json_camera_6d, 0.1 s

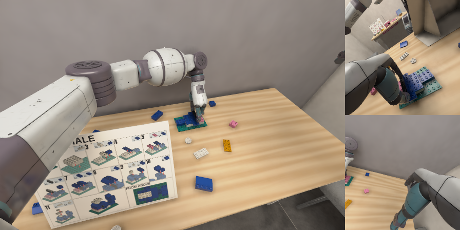R 485 -117 376, 0 69 72, 19 -71 68, 85, tips 21 -14 152, 22 129 153, 9 55 93. L 120 -5 745, 1 69 72, -26 -69 67, 37, tips 21 -18 153, 21 -96 154, 9 -56 78. Base. Head 11 46. Camera 595, 0 -69 -72
{"right": {"position": [0.485, -0.117, 0.376], "rotation": [-0.982, -0.135, 0.130, 0.187, -0.710, 0.679], "gripper": 0.085, "thumb": [0.021, -0.014, 0.152], "index": [0.022, 0.129, 0.153], "middle": [0.009, 0.055, 0.093]}, "left": {"position": [0.120, -0.005, 0.745], "rotation": [-0.965, 0.197, -0.171, -0.261, -0.694, 0.671], "gripper": 0.037, "thumb": [0.021, -0.018, 0.153], "index": [0.021, -0.096, 0.154], "middle": [0.009, -0.056, 0.078]}, "base": [0.000, 0.000, 0.000], "head": [0.189, 0.807]}

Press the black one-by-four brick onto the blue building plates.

{"right": {"position": [0.485, -0.117, 0.376], "rotation": [-0.982, -0.135, 0.129, 0.187, -0.710, 0.679], "gripper": 0.085, "thumb": [0.021, -0.014, 0.152], "index": [0.022, 0.129, 0.153], "middle": [0.009, 0.054, 0.093]}, "left": {"position": [0.121, -0.005, 0.744], "rotation": [-0.965, 0.196, -0.171, -0.260, -0.693, 0.672], "gripper": 0.022, "thumb": [0.024, -0.047, 0.147], "index": [0.026, -0.067, 0.148], "middle": [0.009, -0.056, 0.078]}, "base": [0.000, 0.000, 0.000], "head": [0.186, 0.808]}
